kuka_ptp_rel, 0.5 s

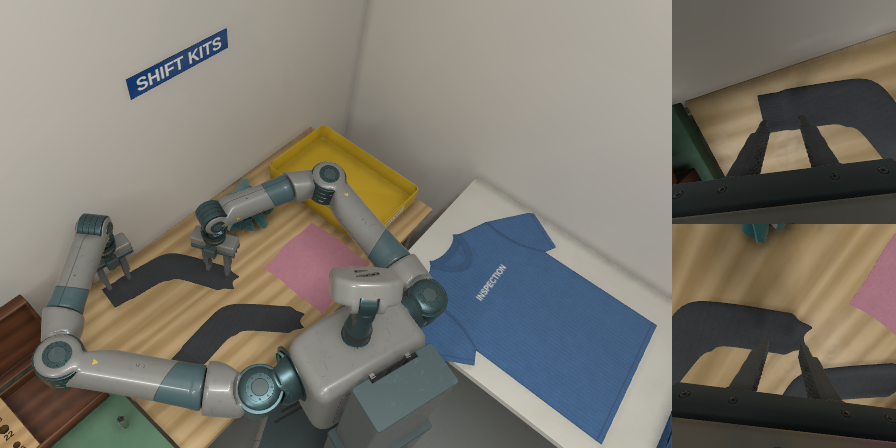R joints 99 -2 -90 88 -81 90 -43, 527 149 875, 0 0 -100, -72 -69 0, 48. L joints 100 57 -94 92 95 -94 44, 625 421 875, 0 -1 -100, 17 -99 1, 48. Torso joints 549. Base. Camera -284 413 2253, 46 -39 -80, -52 -85 11

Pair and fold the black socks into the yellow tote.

R: PTP_REL {A1 -4.71, A2 0.11, A3 -3.81, A4 0.91, A5 -4.64, A6 -3.81, A7 2.39}
L: PTP_REL {A1 -6.08, A2 0.21, A3 -0.63, A4 0.60, A5 -3.44, A6 5.74, A7 -1.41}
